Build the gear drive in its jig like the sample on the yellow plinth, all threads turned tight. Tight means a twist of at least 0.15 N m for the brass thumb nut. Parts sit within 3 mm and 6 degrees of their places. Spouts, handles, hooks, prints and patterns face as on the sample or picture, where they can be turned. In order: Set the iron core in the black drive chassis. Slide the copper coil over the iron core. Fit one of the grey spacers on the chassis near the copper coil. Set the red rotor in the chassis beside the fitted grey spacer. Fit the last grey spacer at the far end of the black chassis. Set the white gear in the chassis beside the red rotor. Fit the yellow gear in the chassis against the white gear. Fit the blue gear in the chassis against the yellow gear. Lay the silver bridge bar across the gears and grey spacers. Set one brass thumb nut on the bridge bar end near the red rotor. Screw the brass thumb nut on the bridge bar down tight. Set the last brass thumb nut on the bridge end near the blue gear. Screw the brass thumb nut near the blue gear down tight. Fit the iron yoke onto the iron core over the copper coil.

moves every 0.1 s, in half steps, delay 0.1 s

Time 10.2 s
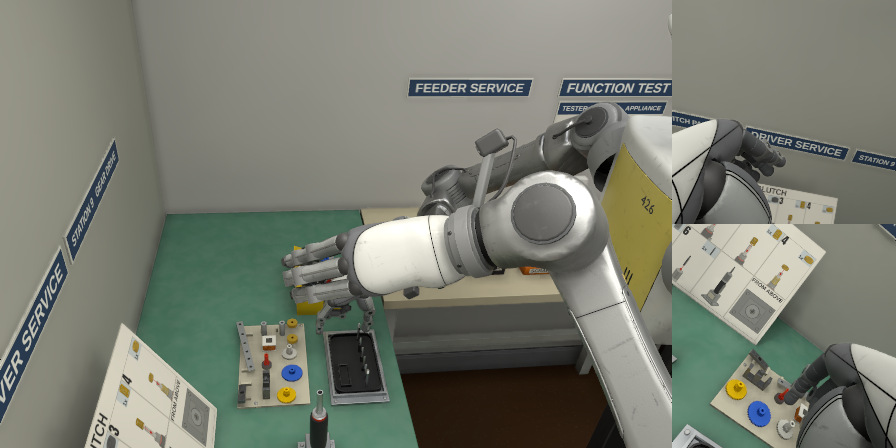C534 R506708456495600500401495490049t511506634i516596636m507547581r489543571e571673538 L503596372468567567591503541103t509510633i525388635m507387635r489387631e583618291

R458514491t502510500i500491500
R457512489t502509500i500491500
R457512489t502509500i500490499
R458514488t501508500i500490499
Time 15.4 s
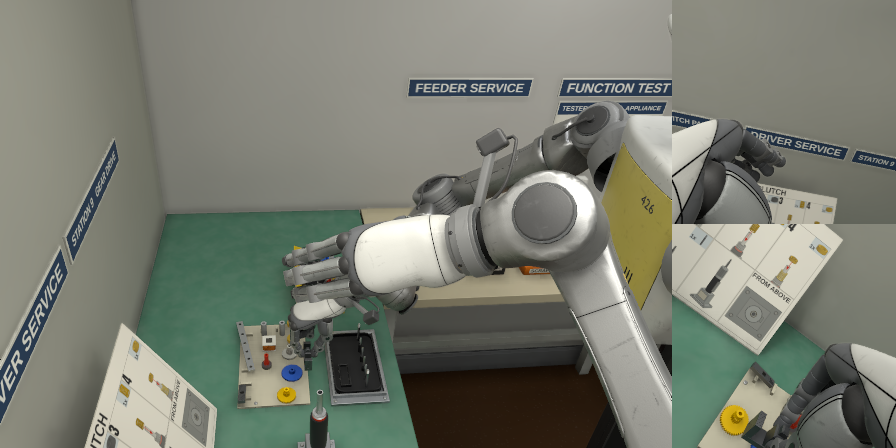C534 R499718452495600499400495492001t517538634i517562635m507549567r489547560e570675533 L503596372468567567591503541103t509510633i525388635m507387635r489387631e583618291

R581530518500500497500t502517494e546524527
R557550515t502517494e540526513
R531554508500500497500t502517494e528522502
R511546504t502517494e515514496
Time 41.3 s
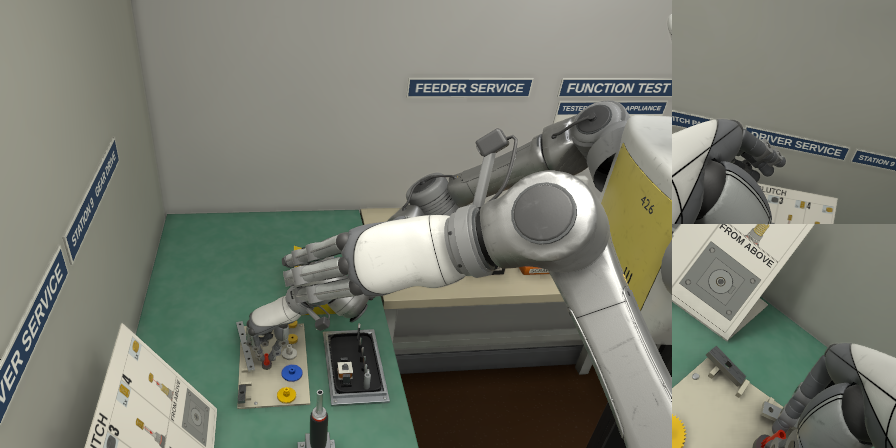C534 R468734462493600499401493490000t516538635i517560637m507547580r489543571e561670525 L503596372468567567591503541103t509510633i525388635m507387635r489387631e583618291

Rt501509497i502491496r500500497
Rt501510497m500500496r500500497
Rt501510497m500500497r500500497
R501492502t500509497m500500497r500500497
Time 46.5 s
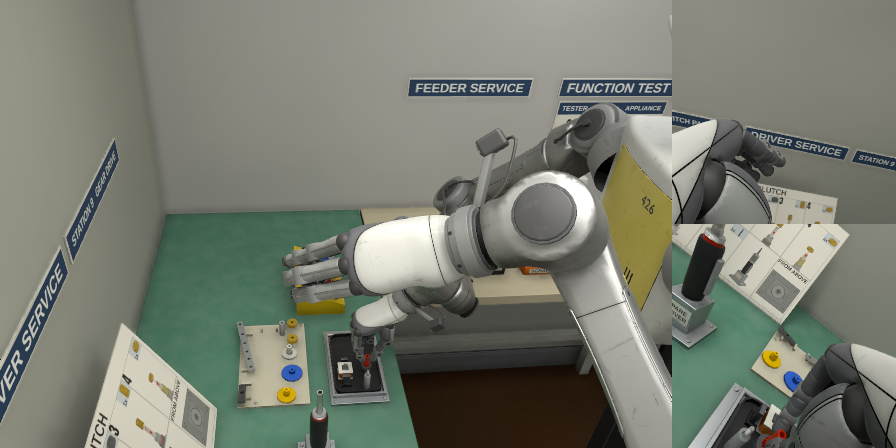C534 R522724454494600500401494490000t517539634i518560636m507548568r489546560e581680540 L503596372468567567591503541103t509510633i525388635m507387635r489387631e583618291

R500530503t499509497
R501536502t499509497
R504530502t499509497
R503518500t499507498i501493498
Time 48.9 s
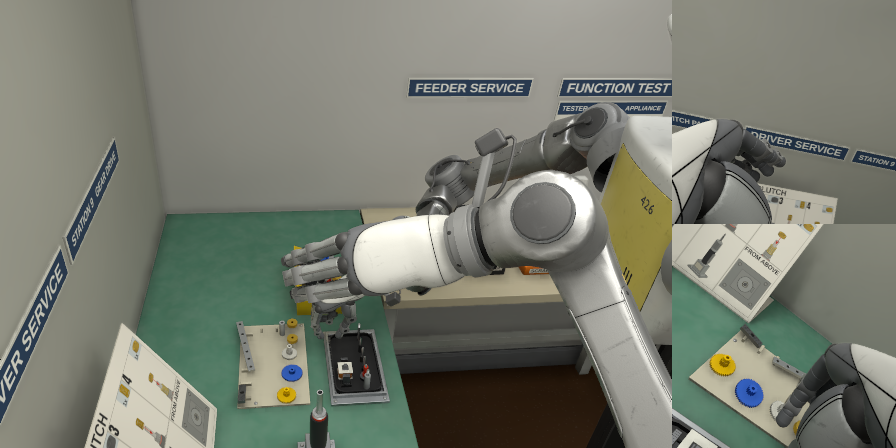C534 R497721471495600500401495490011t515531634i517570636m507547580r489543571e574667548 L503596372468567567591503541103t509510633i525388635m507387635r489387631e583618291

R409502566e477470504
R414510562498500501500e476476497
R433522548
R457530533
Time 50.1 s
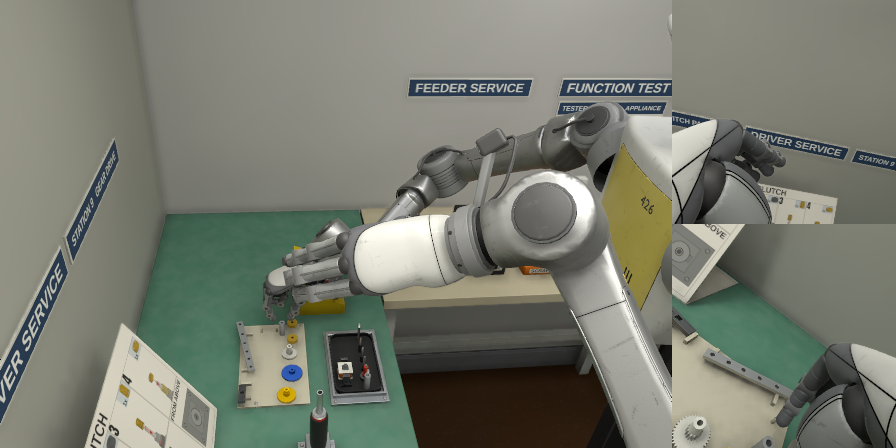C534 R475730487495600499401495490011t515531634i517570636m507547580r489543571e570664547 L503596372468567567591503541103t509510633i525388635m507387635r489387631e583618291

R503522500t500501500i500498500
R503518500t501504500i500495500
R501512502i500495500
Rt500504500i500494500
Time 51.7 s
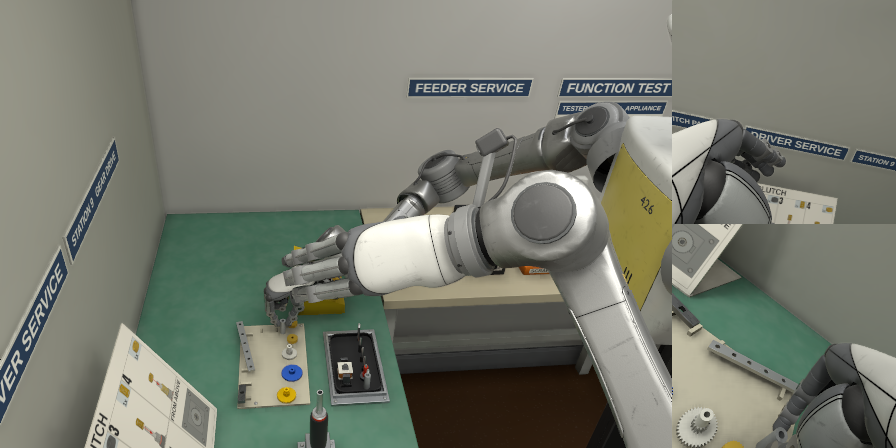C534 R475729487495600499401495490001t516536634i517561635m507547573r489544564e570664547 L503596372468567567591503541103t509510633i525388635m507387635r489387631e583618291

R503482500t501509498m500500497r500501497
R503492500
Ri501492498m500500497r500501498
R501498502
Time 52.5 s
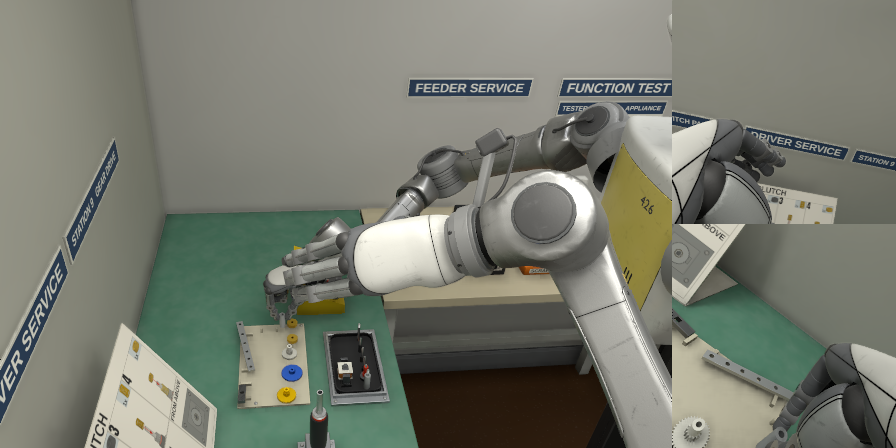C534 R474727487495600499401495490001t516537634i517561636m507548568r489547560e570663547 L503596372468567567591503541103t509510633i525388635m507387635r489387631e583618291

R523450499
R547440497
R576452494
R600474491500500497500
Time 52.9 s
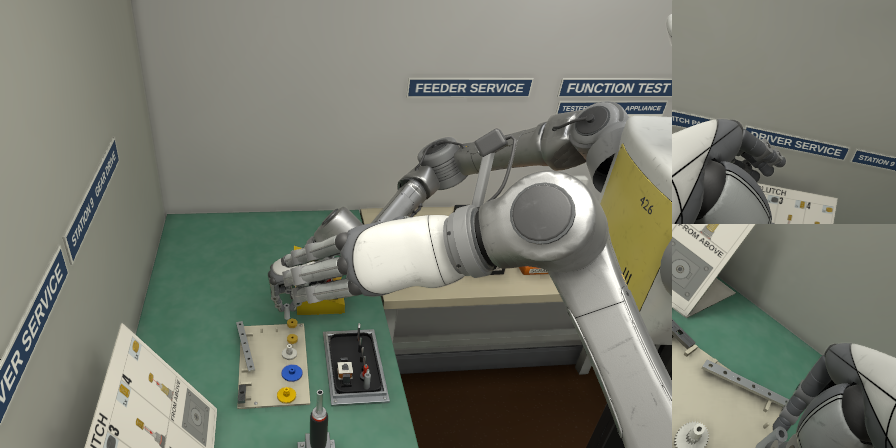C534 R481717486494600499401494490001t516537634i517561636m507548568r489547560e572659554 L503596372468567567591503541103t509510633i525388635m507387635r489387631e583618291

R610490491e542506535
R612498490500500497500e543508529
R612502490502500496500e545514525
R604504490e542516519
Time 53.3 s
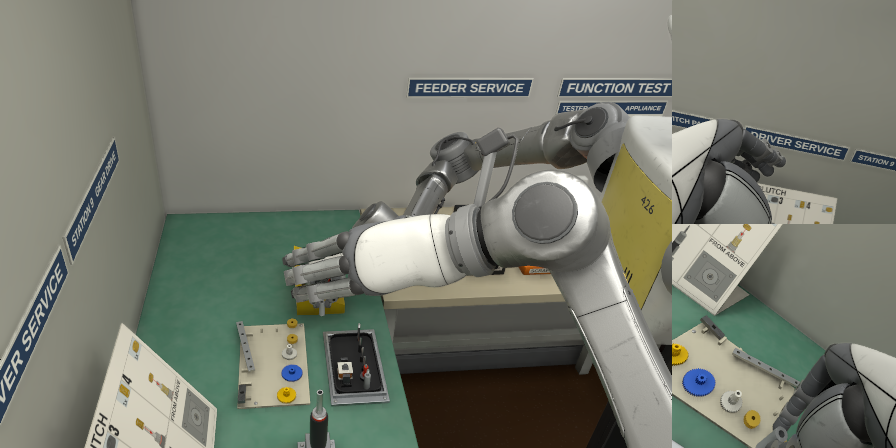C534 R506715483495600500401495490001t516537634i517561636m507548568r489547560e582661561 L503595372468567567591503541103t509510633i525388635m507387635r489387631e583618291

R583508493500500497500e533514514
R560510494
R533512496
R513510500
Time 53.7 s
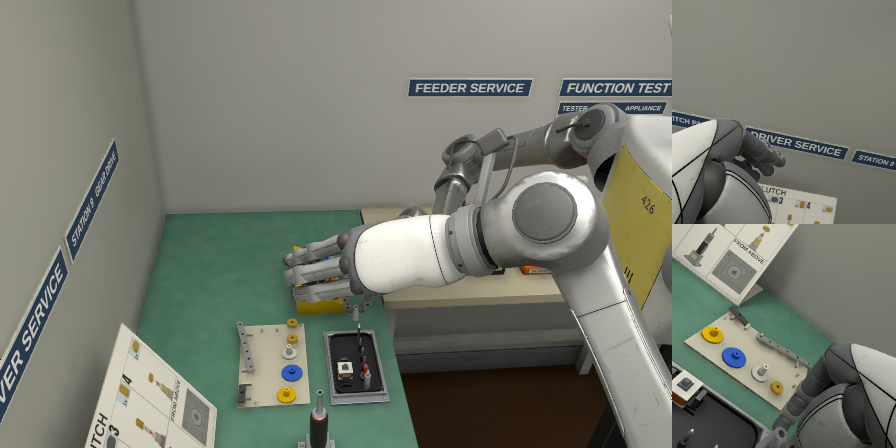C534 R519717482496600500401496490001t516537634i517561636m507548568r489547560e589664563 L503595372468567567591503541103t509510633i525388635m507387635r489387631e583618291

R501504502500500497500
hold
hold
hold
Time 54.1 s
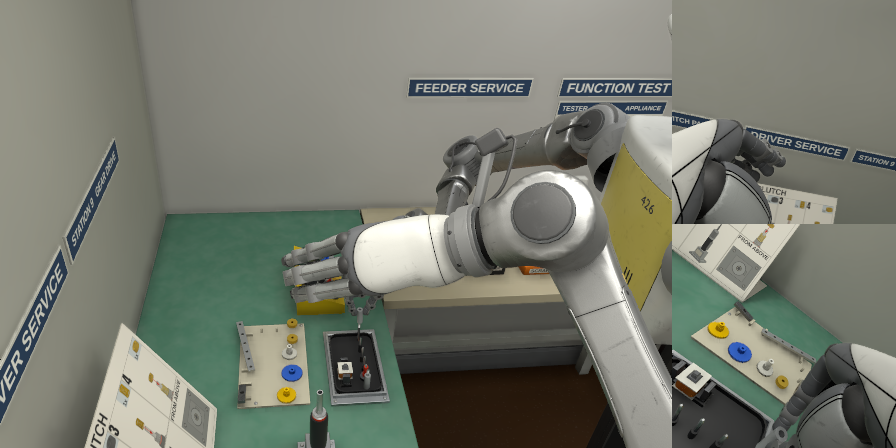C534 R519717482498600500401498490001t516537634i517561636m507548568r489547560e588664563 L503596372468567567591503541103t509510633i525388635m507387635r489387631e583618291

R506500500498500507500
R506502500496500511500
R506504500
R503506500500500503500
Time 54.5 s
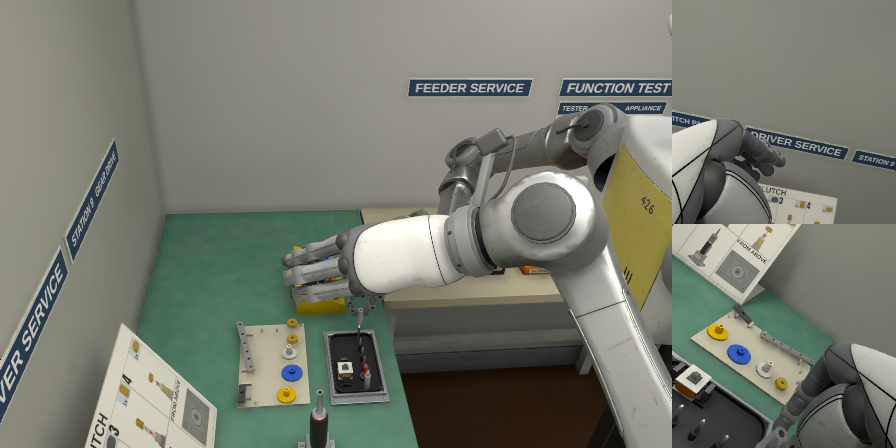C534 R519718482493600499401493490001t516537634i517561636m507548568r489547560e591666563 L503596372468567567591503541103t509510633i525388635m507387635r489387631e583618291

R501506502
R501508502
R501506502
R503506500498500501500
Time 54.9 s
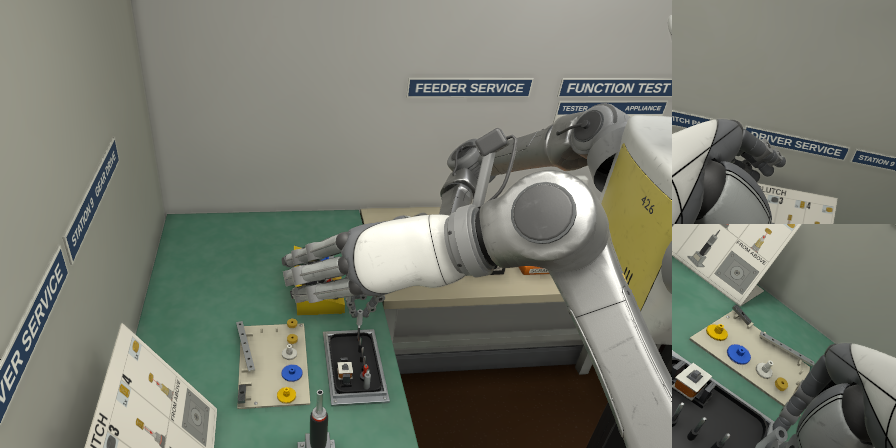C534 R519719482493600499401492490001t516537634i517561636m507548568r489547560e592667563 L503596372468567567591503541103t509510633i525388635m507387635r489387631e583618291

R503508500
R503512500
R501512502
R501508502
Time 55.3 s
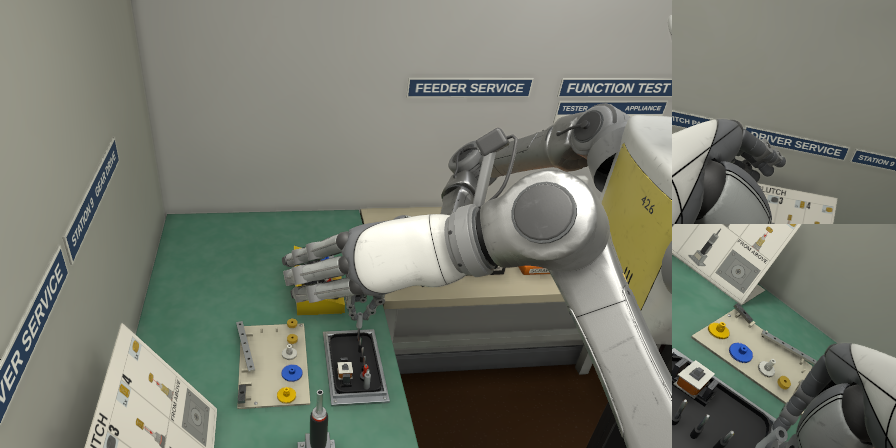C534 R519722482492600498401492490001t516537634i517561636m507548568r489547560e593668562 L503596372468567567591503541103t509510633i525388635m507387635r489387631e583618291

hold
R503500500
hold
hold
R501510502
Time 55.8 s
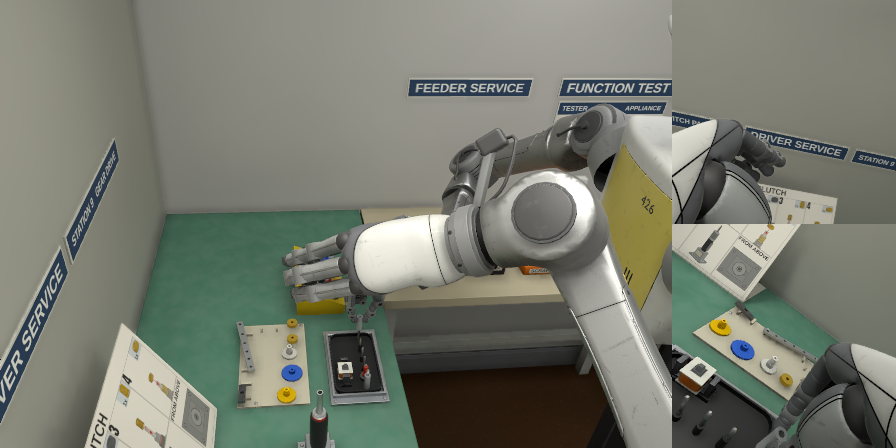C534 R519723482492600498401492490001t516537634i517561636m507548568r489547560e593668562 L503596372468567567591503541103t509510633i525388635m507387635r489387631e583618291

R501524502
R501538502
R503542500
R503534500e504510492
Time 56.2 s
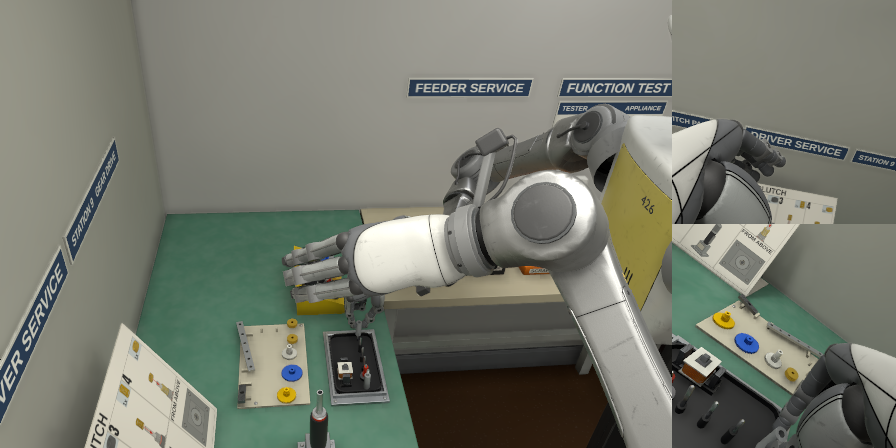C534 R519730482492600498401492490001t516537634i517561636m507548568r489547560e595672561 L503596372468567567591503541103t509510633i525388635m507387635r489387631e583618291

R501520502t501506499i501493498
Rt500502499i500498499
R503502500t500499500i500501500
hold
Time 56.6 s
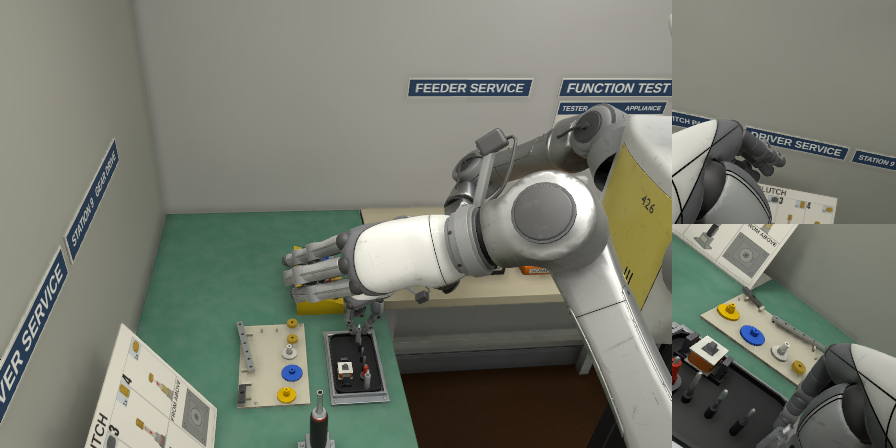C534 R519732482492600498401492490004t516536634i517563636m507548568r489547560e595672560 L503596372468567567591503541103t509510633i525388635m507387635r489387631e583618291

Rt500499500i500501500
Rt500499500i500501500
Rt499497500i499503500
Rt499495500i499507500m500500502r500499503
Rm500497505r500497506
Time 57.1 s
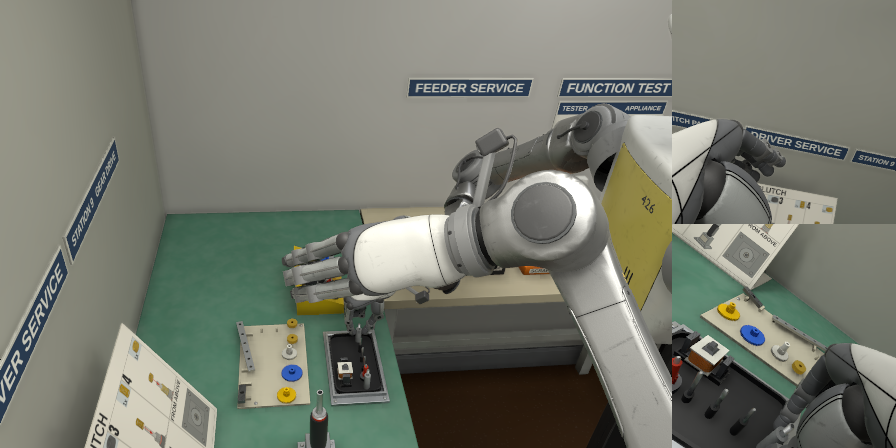C534 R519733482492600498401492490006t516534634i517564636m507548568r489547560e595672560 L503596372468567567591503541103t509510633i525388635m507387635r489387631e583618291

Rt500498500m500499507r500497507
R501496502t500501500i500501499m499500504r500498507
R501486502m499500502r500499505
R498472501m500500502
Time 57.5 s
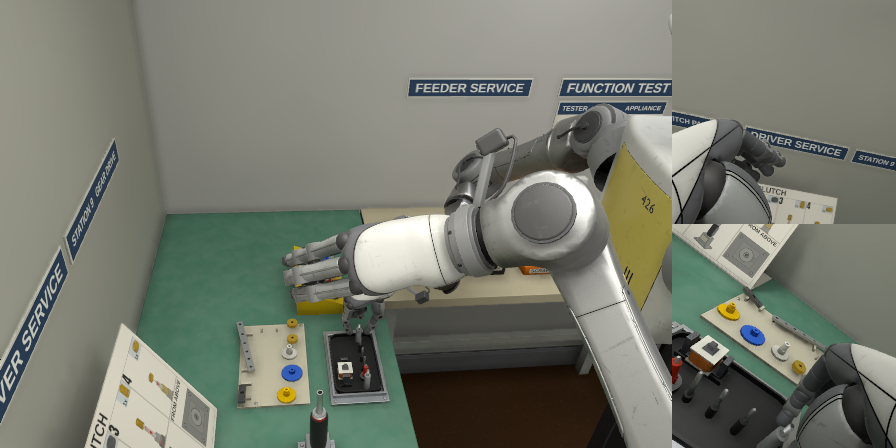C534 R519732482492600498401492490011t515531634i516570635m507547575r489543569e595672560 L503596372468567567591503541103t509510633i525388635m507387635r489387631e583618291

R486454496r500500502
R467442489m500500502
R435454482502500499500m500500502
R407476474m500500502e421482459
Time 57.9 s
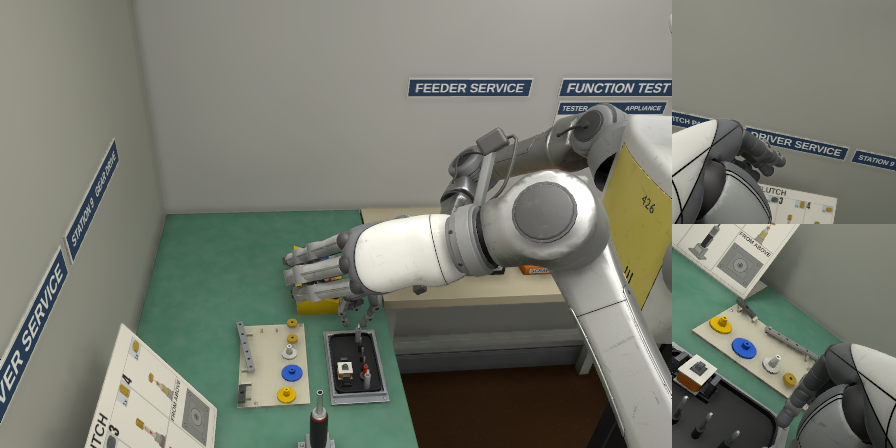C534 R514723480492600498401492490011t515531634i516570635m507547577r489543571e588668559 L503595373468567567591503541103t509510633i525388635m507387635r489387631e583618291

R393492470500500497500m500500502
R393498470m499500502
R399504470500500500500
R410512474e443494438
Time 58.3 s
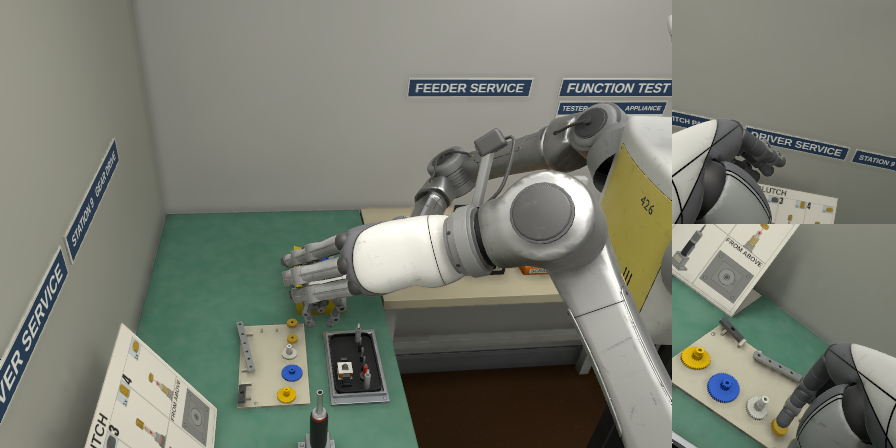C534 R492722474494600499401494490010t515532634i516570635m507546579r489543571e572666547 L502596372468567567591503541103t509510633i525388635m507387635r489387631e583618291

R438526482501500502500m500501501
R467538492
R489534499
R498518501
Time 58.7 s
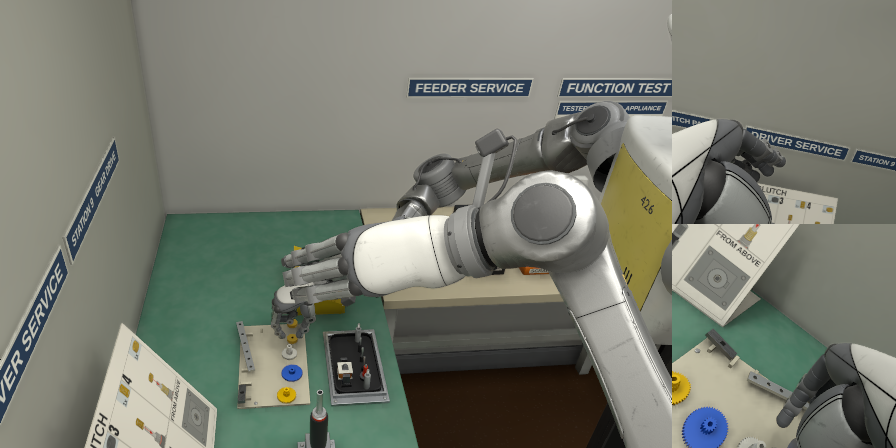C534 R480728471495600500401495490010t515532634i517570635m507547580r489543571e567667540 L503596372468567567591503541103t509510633i525388635m507387635r489387631e583618291

hold
hold
hold
R503508503
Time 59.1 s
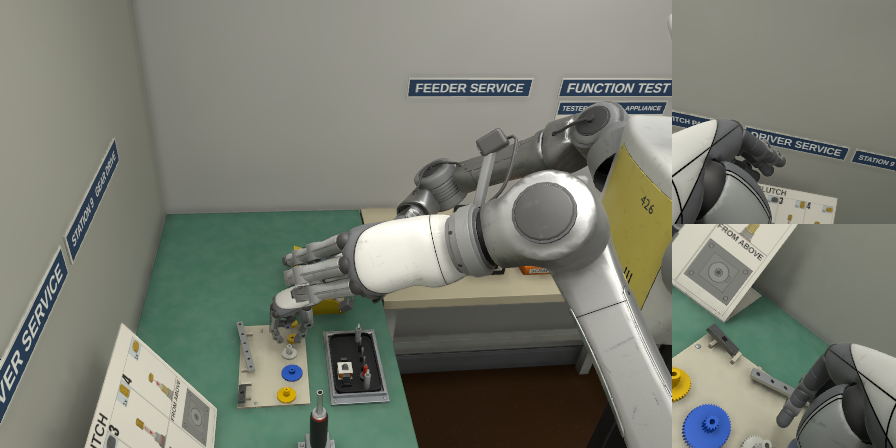C534 R480729471494600500401494490010t515532634i517570635m507547580r489543571e568668539 L503596372468567567591503541103t509510633i525388635m507387635r489387631e583618291

R503516503
R503522500
R503520500t500501500
R503518500t501504500i500496500
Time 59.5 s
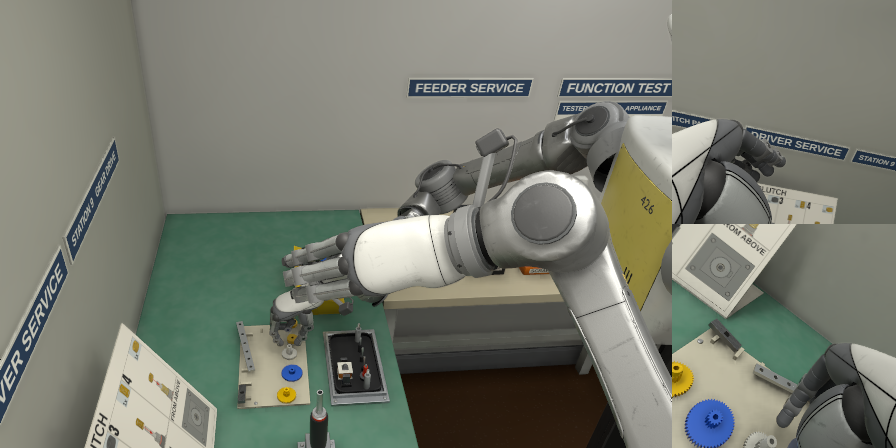C534 R480733471494600500401494490010t515532634i517570635m507547580r489543571e569670538 L503596372468567567591503541103t509510633i525388635m507387635r489387631e583618291

R503512503
R503506503t501504500
Rt500504500i500496500
Ri500496500
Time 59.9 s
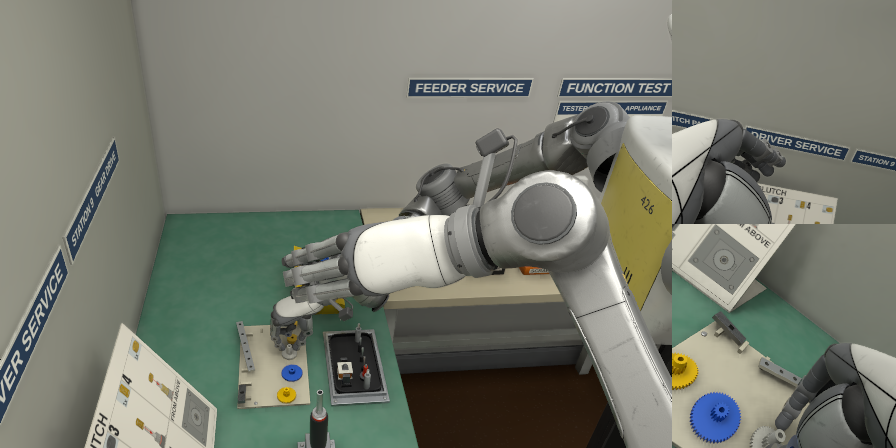C534 R480736471494600500401494490004t516536634i517566635m507547580r489543571e569671538 L503596372468567567591503541103t509510633i525388635m507387635r489387631e583618291

R501498502t501504500i501496500
Rt501504500i501496500
Rt500501499i500498499
Rt500505498i500494498m500500498r500500498
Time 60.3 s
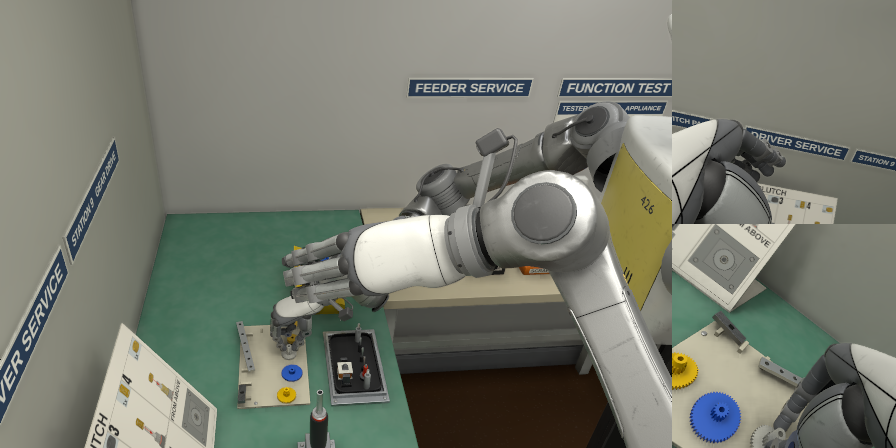C534 R480735471494600500401494490000t517539635i517563636m507547580r489543571e569671538 L503596372468567567591503541103t509510633i525388635m507387635r489387631e583618291

Rt501508497i501492497m500500496r500500497
R501494502t501508498i501493498r500500497
R501486502t501508498m500500497r500500497
R501472502t500508498m500500497r500500497
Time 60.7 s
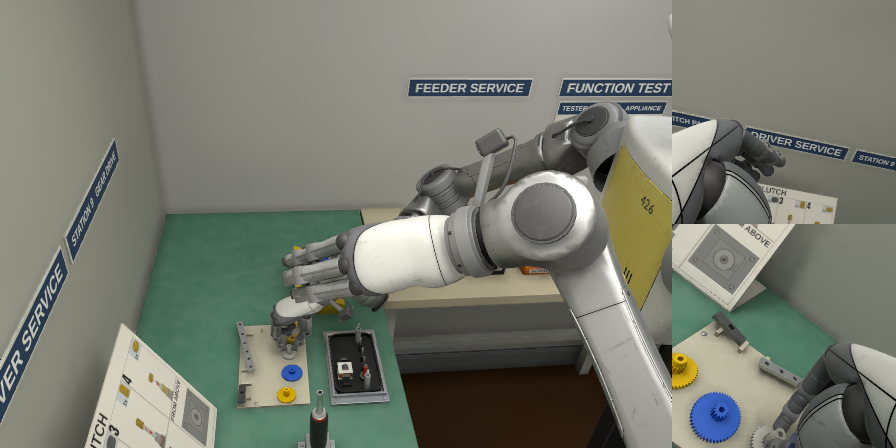C534 R480735471494600500401494490000t517539634i517562635m507547577r489543568e569670538 L503596372468567567591503541103t509510633i525388635m507387635r489387631e583618291

R503464500t500507498m500500497r500500497
R503470500t500507498m500500497r500500497
R501482502t500507498m500500497r500501497
R501492502
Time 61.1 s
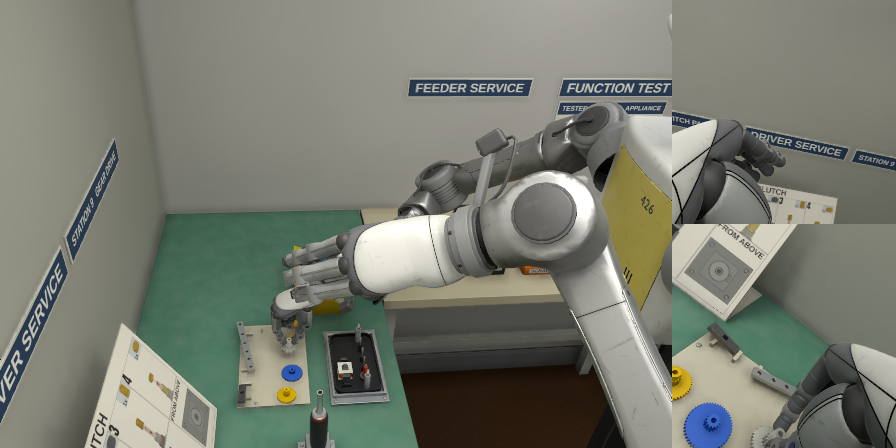C534 R480729471494600500401494490000t517539634i517562635m507548573r489543564e568668539 L503596372468567567591503541103t509510633i525388635m507387635r489387631e583618291

Rt500507498m500500497r500501497
hold
Rt500507498m500500497r500501498
R503496503
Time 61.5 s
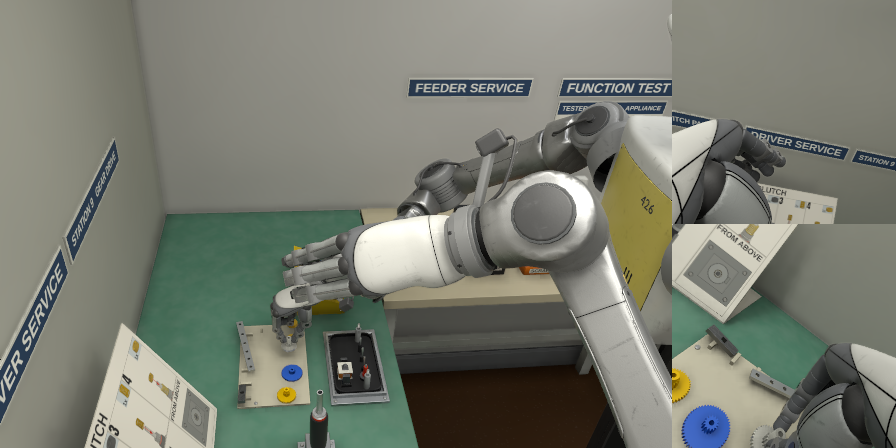C534 R480729471494600500401494490000t517539634i517562635m507548570r489545561e568668539 L503596372468567567591503541103t509510633i525388635m507387635r489387631e583618291

R503484503e493488504
R506470500t500507498m500501499r500501499e491482508
R525456495e497482515
R551450489499500498500e505488522
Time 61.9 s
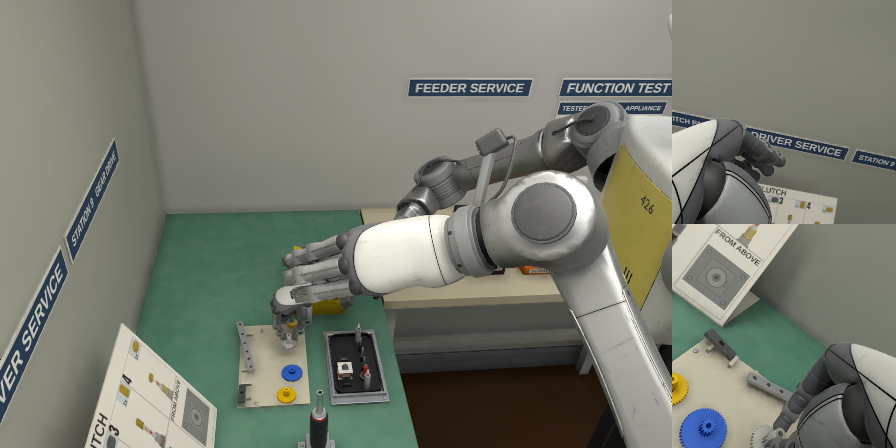C534 R480725471494600500401494490000t517539634i517562635m507549568r489546560e567666542 L503596372468567567591503541103t509510633i525388635m507387635r489387631e583618291

R578460481e518502524
R596478477e527516519
R606492473e534526513
R607498475e535528507
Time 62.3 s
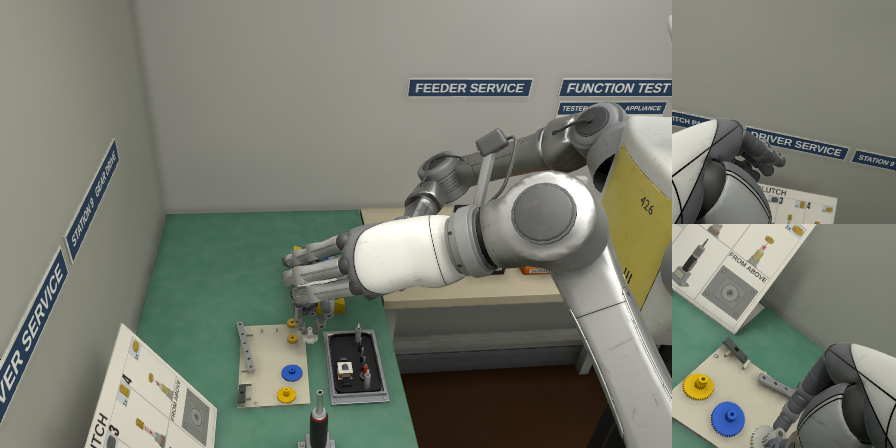C534 R497718466494600499401494490000t517539634i517562635m507549568r489546560e573668546 L503596372468567567591503541103t509510633i525388635m507387635r489387631e583618291

R604502475e534530503
R597506476e531530500
R577514480500500500500e526528497
R552518487
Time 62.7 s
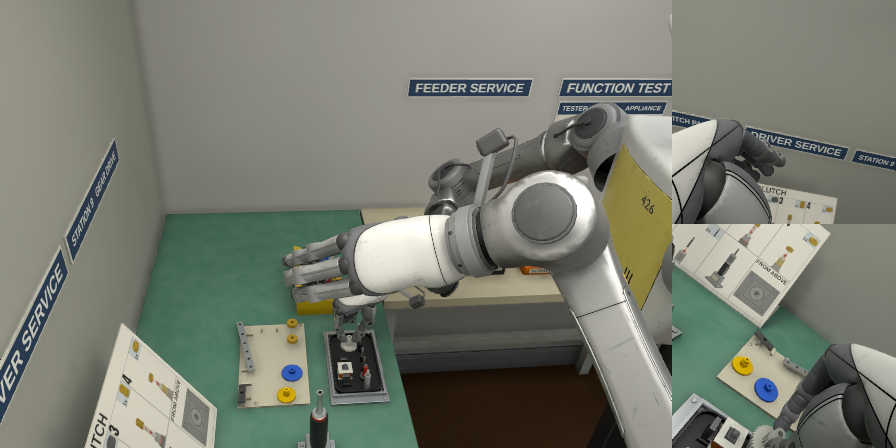C534 R517719461494600499401494490000t517539634i517562635m507549568r489546560e580674547 L503596372468567567591503541103t509510633i525388635m507387635r489387631e583618291

R526514494
R510510499
hold
hold
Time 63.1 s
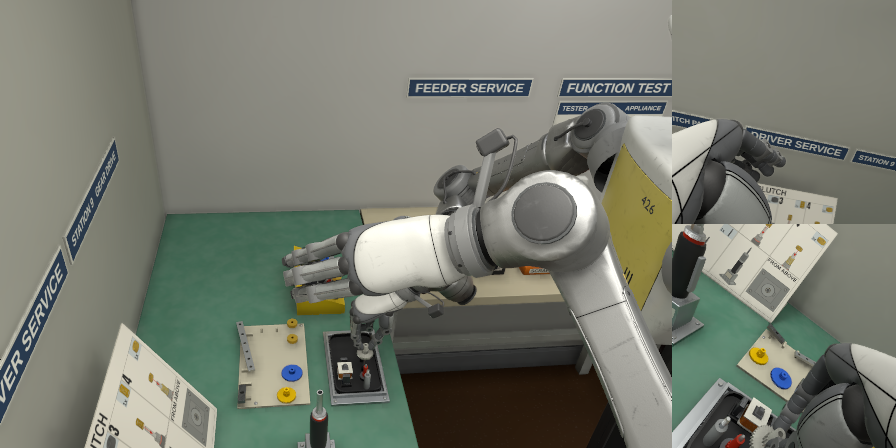C534 R521722460494600499401494490000t517539634i517562635m507549568r489546560e582676546 L503596372468567567591503541103t509510633i525388635m507387635r489387631e583618291

hold
R501500502
R501502502499498498500
R501504502
R501504502500500500500
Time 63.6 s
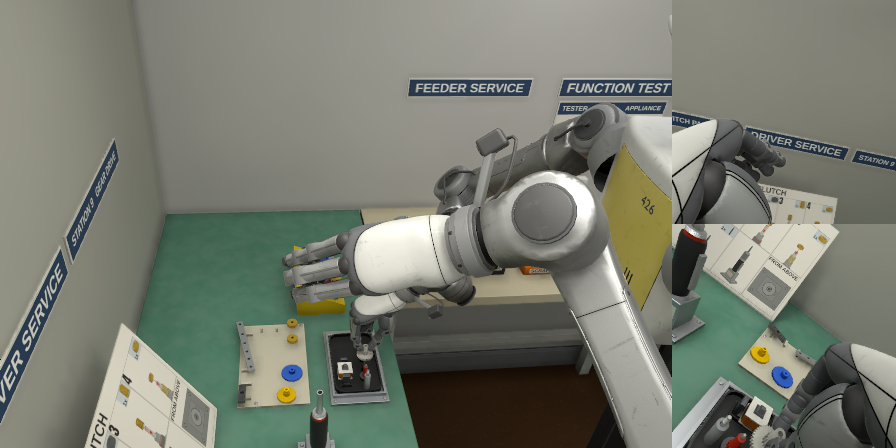C534 R521722460495600499401494489000t517539634i517562635m507549568r489546560e582676546 L503596372468567567591503541103t509510633i525388635m507387635r489387631e583618291

R501506502
R503506500
R504506502
R503506503
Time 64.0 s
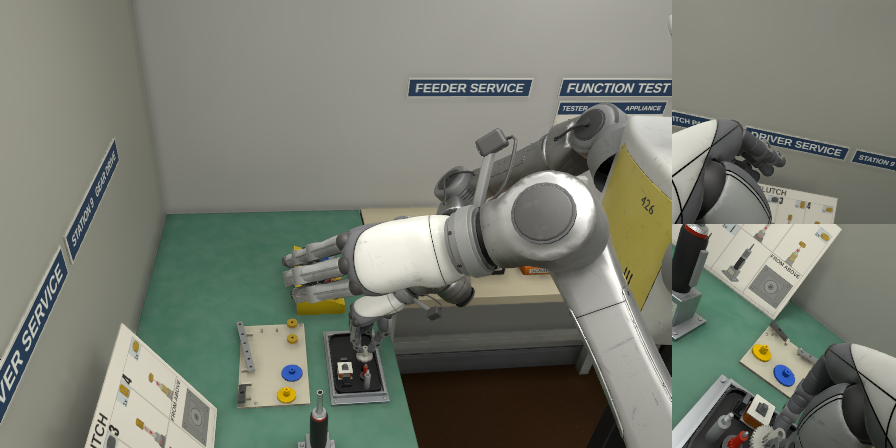C534 R521724460494600499401494490000t517539634i517562635m507549568r489546560e582677546 L503596372468567567591503541103t509510633i525388635m507387635r489387631e583618291

R501506502
R501506502
hold
hold
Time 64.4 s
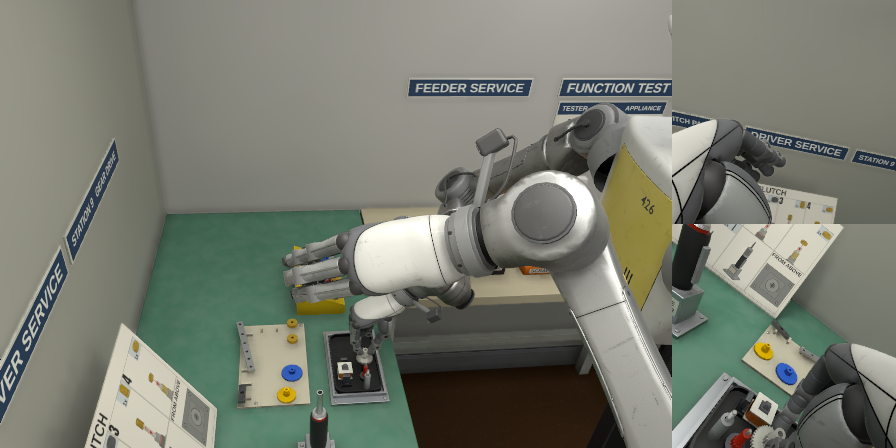C534 R521725460494600499401494490000t517539634i517562635m507549568r489546560e583677546 L503596372468567567591503541103t509510633i525388635m507387635r489387631e583618291

hold
R503508503
R503516503
R503524500
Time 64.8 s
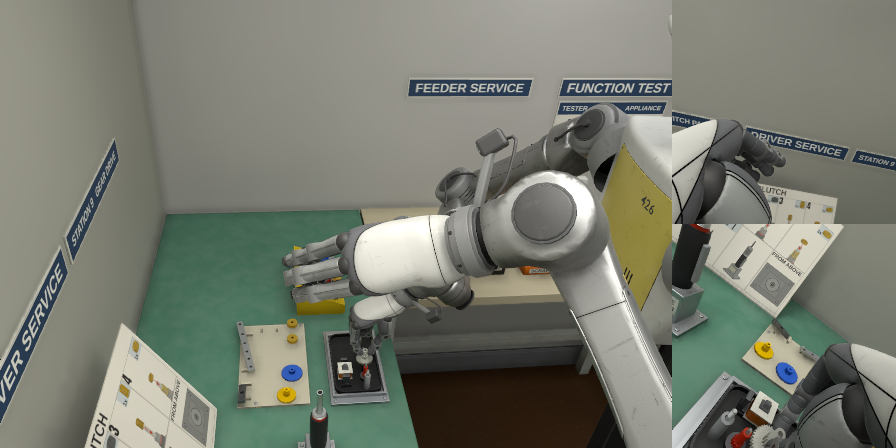C534 R521726460495600499401494490000t517539634i517562635m507549568r489546560e583678546 L503596372468567567591503541103t509510633i525388635m507387635r489387631e583618291

R501526502
R501522502
R501514502t500505498i501495498
Rt500502499i500498499
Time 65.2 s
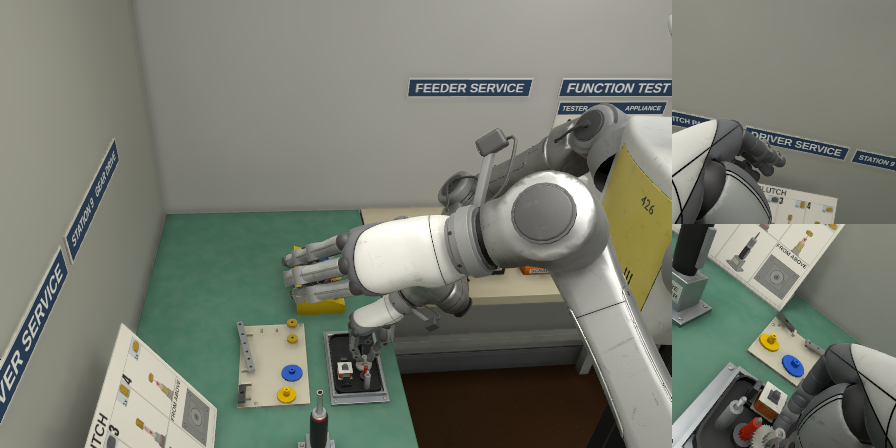C534 R521731460494600499401494490000t517539634i517562635m507549568r489546560e585680545 L503596372468567567591503541103t509510633i525388635m507387635r489387631e583618291

Rt500499500i500501500
R503498500
Rt500499500i500501500
Rt500499500i500501500
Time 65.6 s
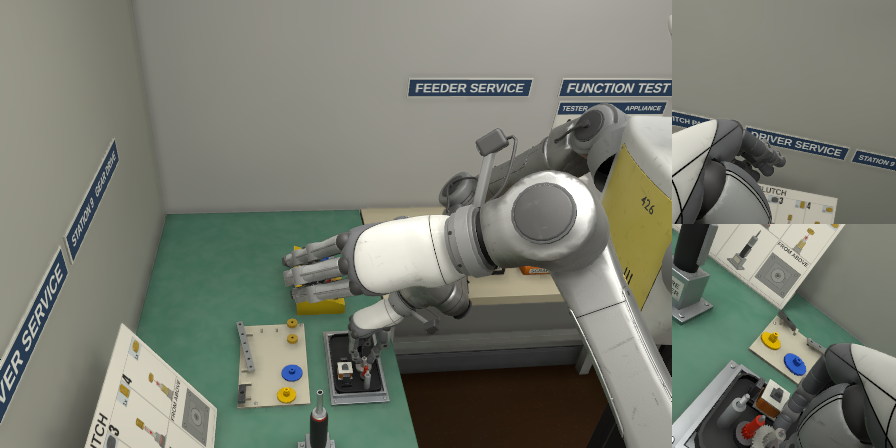C534 R521732460494600499401494490003t516537634i517564635m507549568r489546560e585680545 L503596372468567567591503541103t509510633i525388635m507387635r489387631e583618291

Rt499497500i499503500
Ri499504500
Rt499497500m500499503r500499503
Rm500499504r500499506
R501496502m500499508r500499506
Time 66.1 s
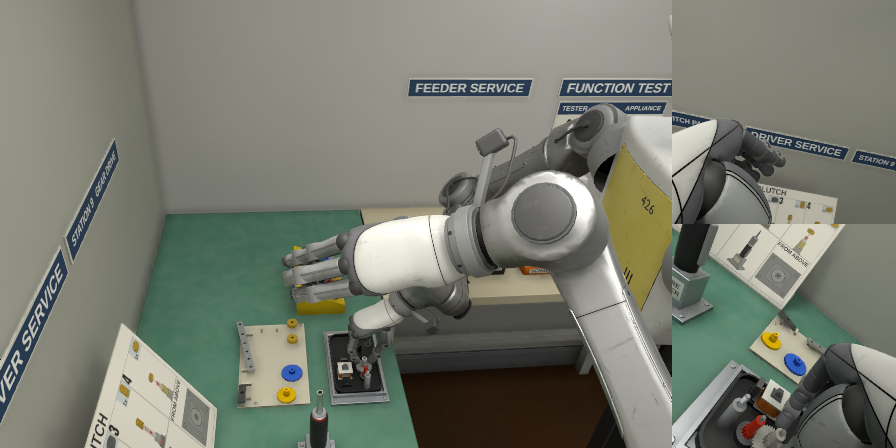C534 R521732460494600499401494490007t516534634i517567635m507548570r489546561e585680545 L503596372468567567591503541103t509510633i525388635m507387635r489387631e583618291

R501488502t500499500m500500505r500499506e490490503
R500476500t500498500i500502500m500501504r500499505
R490458498t500497500i500503500m500500502r500499504
R475446492m500500502r500499503
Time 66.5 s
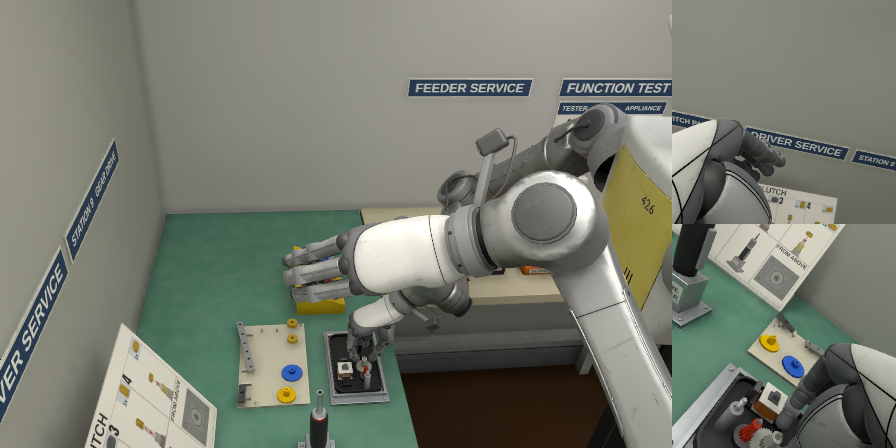C534 R521729459494600499401494490010t516533634i516569635m507548576r489544569e583678545 L503596372468567567591503541103t509510633i525388635m507387635r489387631e583618291

R447454477m500500502
R421474465m500500502e437478454
R407490458e435478445
R406496459m500500502
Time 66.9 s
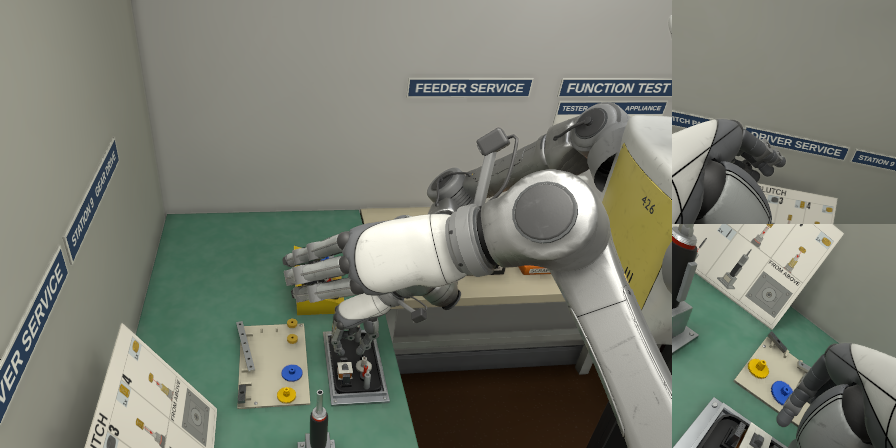C534 R506721453495600499401495490012t515531634i517571635m507548579r489543571e571673537 L503596372468567567591503541103t509510633i525388635m507387635r489387631e583618291

R407500461m500499501
R408502462
R415510464e456484435
R427522470
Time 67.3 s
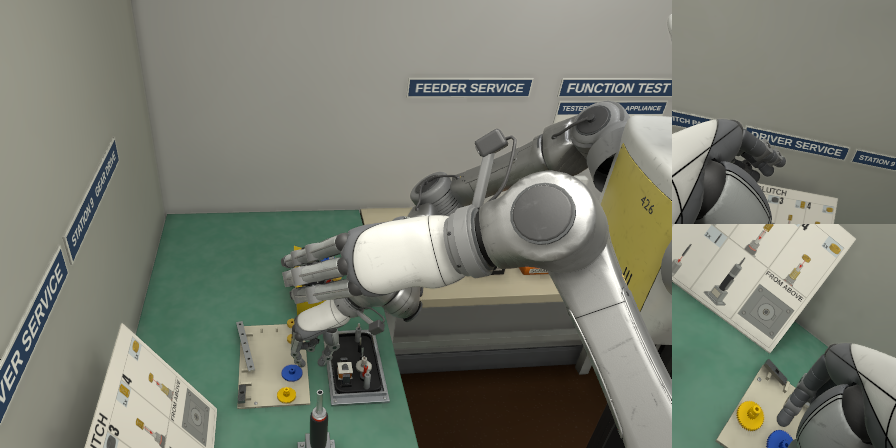C534 R486723445495600499401495490012t515531634i517571635m507547580r489543571e561670524 L503596372468567567591503541103t509510633i525388635m507387635r489387631e583618291

R456534482
R483540496
R498530501
R504516502
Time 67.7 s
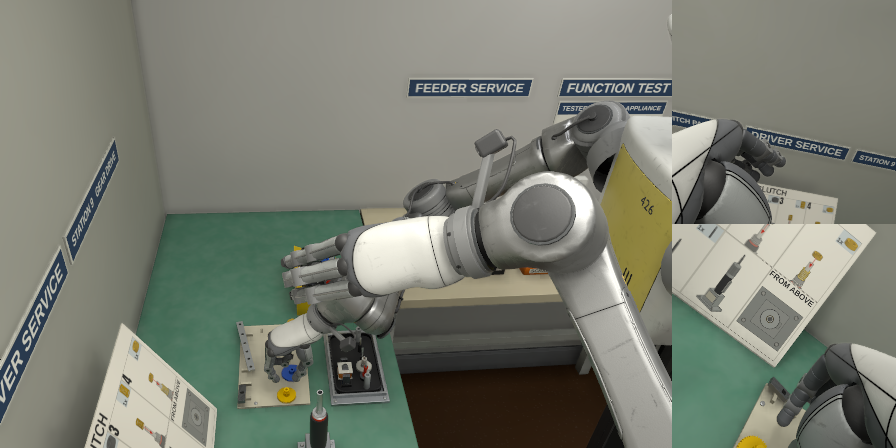C534 R480729442495600499401495490012t515531634i517571635m507547580r489543571e560672518 L503596372468567567591503541103t509510633i525388635m507387635r489387631e583618291

hold
hold
hold
R501506502
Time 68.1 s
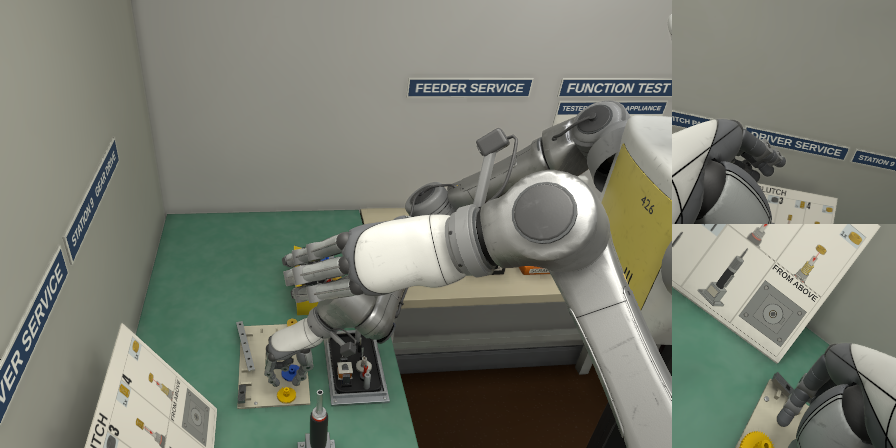C534 R480730442494600499401494490012t515531634i517571635m507547580r489543571e560672518 L503596372468567567591503541103t509510633i525388635m507387635r489387631e583618291

R503514503
R503522503
R501524502t500501500i500499500
R501518502t501504500i500496500
